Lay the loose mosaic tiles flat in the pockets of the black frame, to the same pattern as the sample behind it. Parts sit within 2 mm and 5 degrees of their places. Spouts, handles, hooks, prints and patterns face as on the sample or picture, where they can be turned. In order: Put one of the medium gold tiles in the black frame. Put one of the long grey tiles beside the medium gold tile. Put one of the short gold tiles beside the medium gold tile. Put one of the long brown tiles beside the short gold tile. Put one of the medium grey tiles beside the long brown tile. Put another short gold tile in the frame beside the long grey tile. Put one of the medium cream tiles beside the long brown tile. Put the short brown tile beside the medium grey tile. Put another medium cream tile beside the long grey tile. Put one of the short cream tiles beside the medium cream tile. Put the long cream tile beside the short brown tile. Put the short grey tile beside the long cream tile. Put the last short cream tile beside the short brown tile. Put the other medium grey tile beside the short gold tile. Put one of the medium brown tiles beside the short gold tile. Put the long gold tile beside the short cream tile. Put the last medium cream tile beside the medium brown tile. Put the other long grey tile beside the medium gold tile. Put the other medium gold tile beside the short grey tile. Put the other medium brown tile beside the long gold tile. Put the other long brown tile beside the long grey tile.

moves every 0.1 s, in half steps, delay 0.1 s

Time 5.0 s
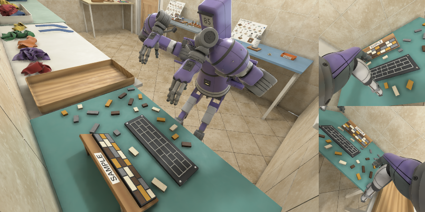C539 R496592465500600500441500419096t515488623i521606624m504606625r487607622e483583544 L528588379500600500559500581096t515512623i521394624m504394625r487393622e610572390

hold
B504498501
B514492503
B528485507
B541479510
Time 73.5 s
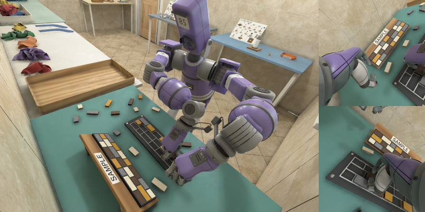C539 R529643343508599507425510435009t518530607i518563608m507544563r490543556e502590420 L531615308500600500596500529015t517475607i517432608m506456574r490459566e601580367

R500510500e498516499
R498504499e497510501
R499504497
R499504494 L498498499
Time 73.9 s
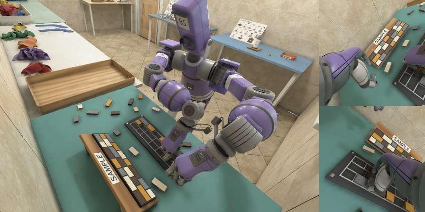C539 R529645343508599507425510435009t518530607i518563608m507544563r490543556e501593420 L531616308500600500596500529015t517475607i517432608m506456574r490459566e601580367

R500504493t500504498i501495497
Rt500501499i500498499
R500502500t500499500i500501500
Rt500498500i500502500
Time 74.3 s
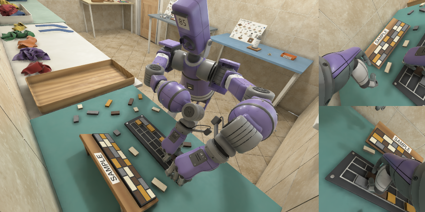C539 R529645342508599507425510435009t517530607i518563608m507544563r490543556e502593419 L531615308500600500596500529015t517475607i517432608m506456574r490459566e601580367

Rt500497500i500503500
Rt500497500i500503500
Rt500497500i499504500m500500502r500499501
Rt500499500m500499506r500499505
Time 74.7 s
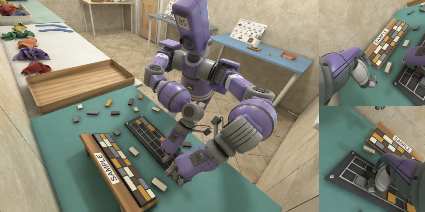C539 R529646342508599507425510435014t517526607i518566608m507544563r490543556e502594420 L531615308500600500596500529015t517475607i517432608m506456574r490459566e601580367

Rm500498507r500499505
Rm500499507r500499506
Rm500500505r500499505
hold
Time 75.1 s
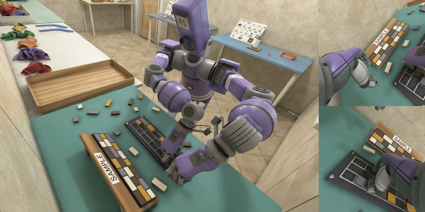C539 R529646343508599507425510435015t517526607i517568608m507543571r490541563e502594420 L531615308500600500596500529015t517475607i517432608m506456574r490459566e601580367

Rm500501502r500500502
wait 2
R500490500
R498480503
R484472509
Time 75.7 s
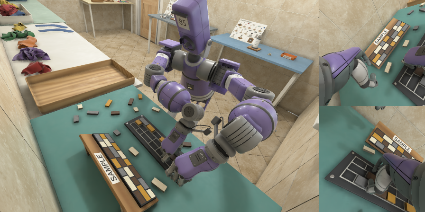C539 R529645343508599507425510435015t517526607i517568608m507544574r490541566e502593420 L531615308500600500596500529015t517475607i517432608m506456574r490459566e601580367

R466470518
R441480533500502500500
R422492544499504502500 L498502503
R410500550499504502500 L489506512500496500500
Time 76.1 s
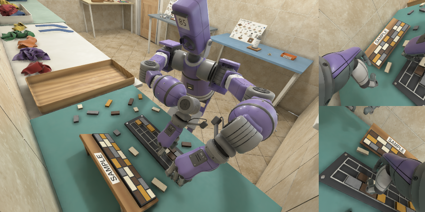C539 R522640346507600506425510435015t517526607i517568608m507544574r490541566e494590422 L531615307500600500596500529015t517475607i517432608m506456574r490459566e601580367

R405500554499504502500 L480512523501490498500
R401500556499504502500 L463520540502484497500e512488503
R405500554501504503500 L450528553501480496500e505482503
R405500554501504503500 L444534561501478496500e498484503
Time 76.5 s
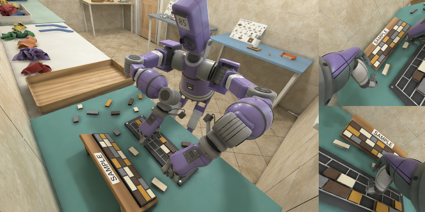C539 R502639357506600504423508437015t517526607i517568608m507544574r490541566e474589433 L526618312501600501594498535015t517475607i517432608m506456574r490459566e603579367

R404500553500504500500 L441536566503476495500e481480504
R404500553500504500500 L438534567503476495500
R405500554501504503500 L438534567503476495500
R408500554501504503500 L439536565503476495500
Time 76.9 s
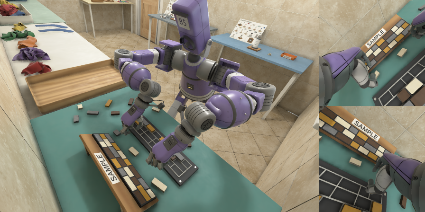C539 R481639369505600504421506439015t517526607i517568608m507544574r490541566e459589447 L514625326505600503586494551015t517475607i517432608m506456574r490459566e600575368

R405500554499504502500 L439538565505474496500
R404500553499504502500 L439540565505474496500e438486513
R404502553499506502500 L442544564505476496500e431488516
R402500555499506502500 L447540556502478497500
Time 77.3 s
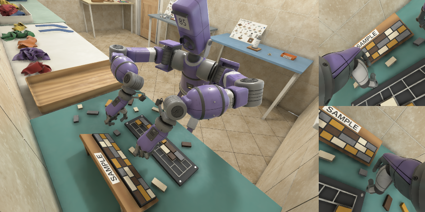C539 R462639380504600503419505441015t517526607i517568608m507544574r490541566e449590463 L501633340508599507575490565015t517475607i517432608m506456574r490459566e588573370

R408500554499504502500 L459532542502482497500
R406500553499504502500 L474522528503488499500
R405500554499504502500 L486514517503494499500
R405500554499504504500 L493508510
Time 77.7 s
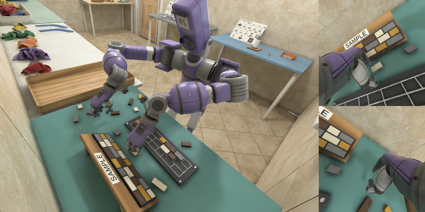C539 R441640392503600502417503444015t517526607i517568608m507544574r490541566e444591479 L492641350509599510566487574015t517475607i517432608m506456574r490459566e577572373

R404500553499504504500
R406500553499504502500
R405500554499504502500
R418508546499504502500
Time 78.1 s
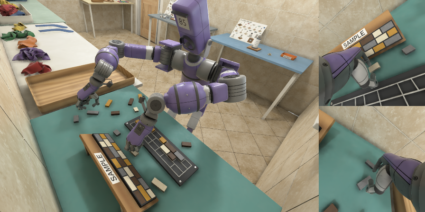C539 R421639403501600501415502447015t517526607i517568608m507544574r490541566e442593492 L491642351509599511565486575015t517475607i517432608m506456574r490459566e576573373

R434516537499504502500e500502532
R458518522
R477512513
R488506507
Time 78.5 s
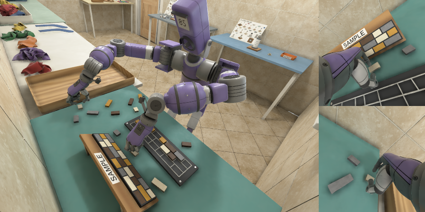C539 R406642411501600500414501449015t517526607i517568608m507544574r490541566e442594498 L491642351509599511565486575015t517475607i517432608m506456574r490459566e576573373

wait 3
R500500500
hold
hold
L500510500
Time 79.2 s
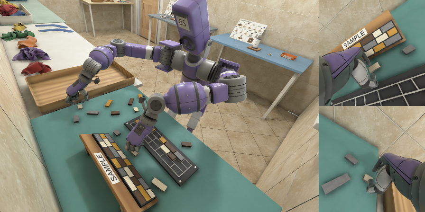C539 R405643412500600500414500449015t517526607i517568608m507544574r490541566e442594499 L491642351509599511565486575015t517475607i517432608m506456574r490459566e576573373

L500520500
L500526500
L500524500e493504500
L500518500
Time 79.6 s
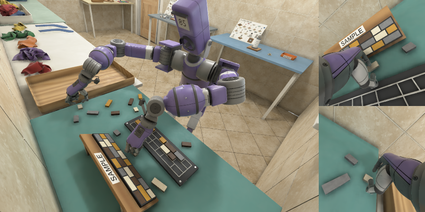C539 R405643412500600500414500449015t517526607i517568608m507544574r490541566e442595499 L491646351509599511565486574015t517475607i517432608m506456574r490459566e576575373

L500512500
L500508500
L502504501
L504504505
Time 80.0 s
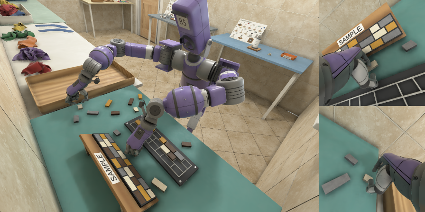C539 R405643412500600500414500449015t517526607i517568608m507544574r490541566e442594499 L491648351509599511565486575015t517475607i517432607m506456574r490459566e575575373

L507504507
L510504510
L509504511
L509504511
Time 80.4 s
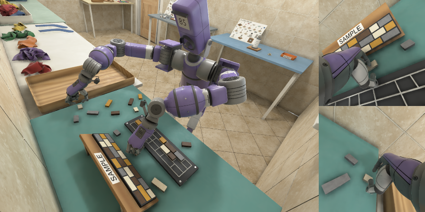C539 R405643412500600500414500449015t517526607i517568608m507544574r490541566e442594499 L492648352508599510565487575015t517475607i517432607m506456574r490459566e577575373

L509504511
L509504508
Li500501501
L502500501498500499500
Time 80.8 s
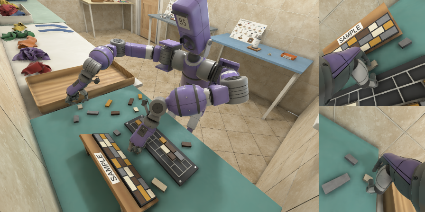C539 R405643412500600500414500449015t517526607i517568608m507544574r490541566e442594499 L494648354508599510565487575015t517475607i517432607m506456574r490459566e578574372

L500496500497500501500
L493494493494500505500
L487494484488500511500
L485496483488500511500
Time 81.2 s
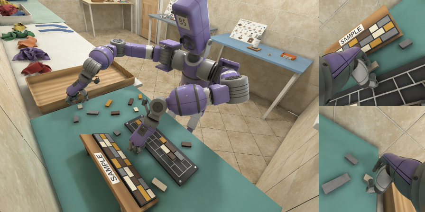C539 R405643412500600500414500449015t517526607i517568608m507544574r490541566e442594499 L493647353506600507566491575015t517475607i517432608m506456574r490459566e578573373

L487498487489500509500i500500499
L491500492
L497500498498500503500
hold
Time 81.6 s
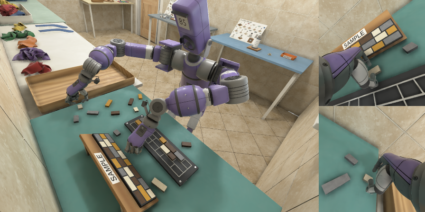C539 R405643412500600500414500449015t517526607i517568608m507544574r490541566e442594499 L490646350500600500566499575015t517475607i517432607m506456574r490459566e578573373

hold
hold
L498508499
L497514501498500499500e491500503
L497514501
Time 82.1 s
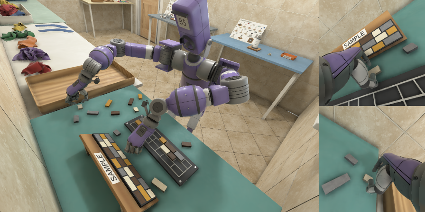C539 R405643412500600500414500449015t517526607i517568608m507544574r490541566e442594499 L490647350500600500566500575015t517475607i517432607m506456574r490459566e578574372

L499506502
L500504500
L500502500
Lt500497499i500502500
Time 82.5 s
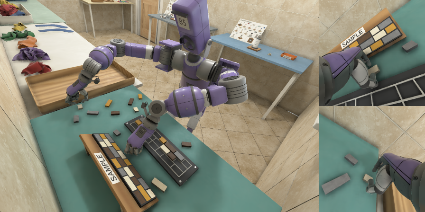C539 R405643412500600500414500449015t517526607i517568608m507544574r490541566e442594499 L490649350500600500566500575015t517475607i517432607m506456574r490459566e577574373

Lt500495499i500505500
hold
Lt500497500i500505500
Lt500498500i500505500
